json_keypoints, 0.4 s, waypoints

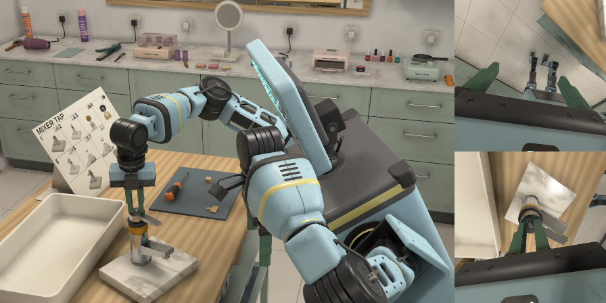R 571 -154 1062, 1 0 -100, -99 10 -1, 16. L 324 208 1182, 0 0 -100, 0 -100 0, 110. Base. Camera 516 1082 1825, -13 -89 -45, -99 16 -1
{"right": {"points": [570.3, -153.8, 1182.4, 588.8, -155.6, 1062.5, 553.3, -152.1, 1062.3]}, "left": {"points": [324.3, 208.3, 1301.9, 324.3, 143.1, 1182.0, 324.3, 273.1, 1181.7]}, "base": [0.0, 0.0, 0.000]}

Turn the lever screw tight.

{"right": {"points": [570.1, -154.7, 1182.0, 582.9, -141.6, 1062.0, 557.8, -167.0, 1061.9]}, "left": {"points": [324.5, 208.2, 1301.9, 324.4, 142.9, 1182.1, 324.4, 272.9, 1181.8]}, "base": [-0.5, -0.1, 0.001]}
